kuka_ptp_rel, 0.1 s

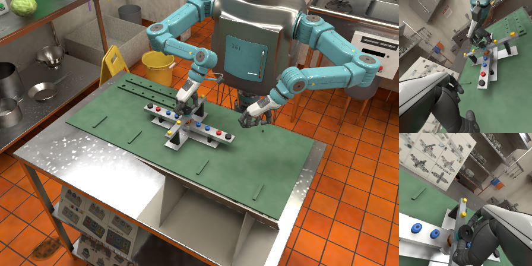R joints 87 17 -81 96 44 -101 94, 546 -59 104, -1 0 -100, 93 -37 -1, 19, tips 17 24 106, 17 70 108, 6 45 63. L joints 94 57 -83 103 89 -58 1, 528 215 141, 0 0 -100, -71 71 0, 28, tips 16 -17 107, 16 -77 107, 6 -43 74. Torso joints 308. Base. Camera 1410 473 978, -63 -34 -70, -49 87 1

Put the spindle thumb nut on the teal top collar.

R: PTP_REL {A1 -0.06, A2 2.46, A3 0.31, A4 1.88, A5 0.72, A6 4.74, A7 -6.63}
R: GRIP(22.1)
R: SET_index({index_x 0.0, index_y 1.5, index_z 0.0})
L: GRIP(27.8)
